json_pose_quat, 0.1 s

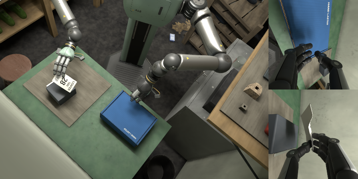R 566 -367 184, 98 -3 -18, 18 3 98, 0, tips 0 -8 145, 23 5 146, 0 5 146, -23 1 145. L 585 47 169, 43 -31 -85, 68 -51 53, 6, tips 0 12 145, 23 -11 146, 0 -11 147, -23 -11 146. Base. Camera 1019 -38 1197, -43 7 -90, -21 96 17
{"right": {"position": [0.566, -0.367, 0.184], "rotation": [0.466, 0.541, 0.545, 0.439], "gripper": 0.000, "thumb": [0.000, -0.008, 0.145], "index": [0.023, 0.005, 0.146], "middle": [0.000, 0.005, 0.146], "ring": [-0.023, 0.001, 0.145]}, "left": {"position": [0.585, 0.047, 0.169], "rotation": [0.246, 0.859, 0.431, 0.128], "gripper": 0.006, "thumb": [0.000, 0.012, 0.145], "index": [0.023, -0.011, 0.146], "middle": [0.000, -0.011, 0.147], "ring": [-0.023, -0.011, 0.146]}, "base": [0.000, 0.000, 0.000]}

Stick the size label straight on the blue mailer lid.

{"right": {"position": [0.577, -0.329, 0.184], "rotation": [0.450, 0.480, 0.583, 0.477], "thumb": [0.000, 0.000, 0.141], "index": [0.023, 0.003, 0.145], "middle": [0.000, 0.000, 0.143], "ring": [-0.023, -0.001, 0.144]}, "left": {"thumb": [0.000, 0.013, 0.145]}}
